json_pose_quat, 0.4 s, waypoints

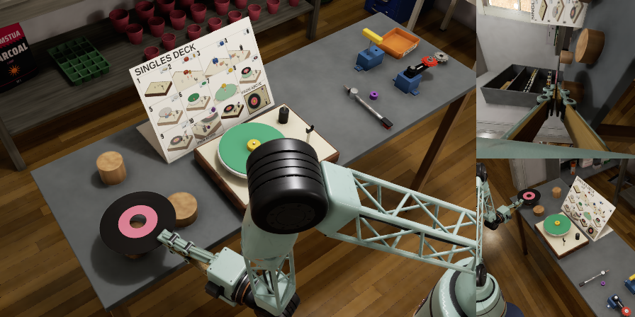R 626 575 107, 94 35 -6, -5 -2 -100, 1. Camera 0 806 1207, 52 -38 -76, -58 -81 1
{"arm": {"position": [0.626, 0.575, 0.107], "rotation": [0.562, -0.598, 0.414, -0.393], "gripper": 0.001}}

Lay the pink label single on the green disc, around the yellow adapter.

{"arm": {"position": [0.668, 0.429, 0.145], "rotation": [0.448, -0.487, 0.532, -0.528], "gripper": 0.000}}
